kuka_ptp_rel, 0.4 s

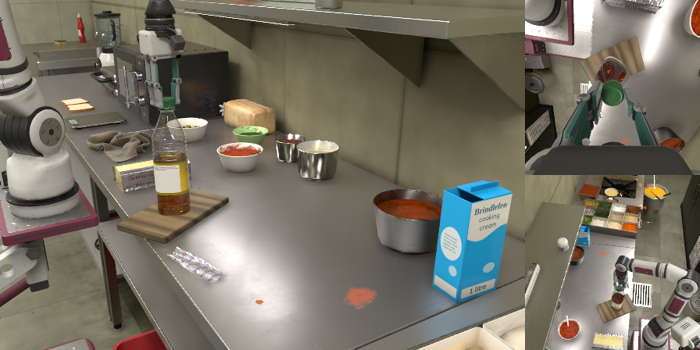R joints 144 18 123 115 165 -74 66, 580 -187 297, 1 0 -100, 99 14 1, 35. Torso joints 339. Camera 205 -1295 545, 46 81 -36, 87 -49 -1

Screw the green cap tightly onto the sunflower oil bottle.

PTP_REL {A1 -0.97, A2 0.55, A3 -0.67, A4 -0.01, A5 -0.33, A6 -0.13, A7 46.02}
GRIP(20.2)
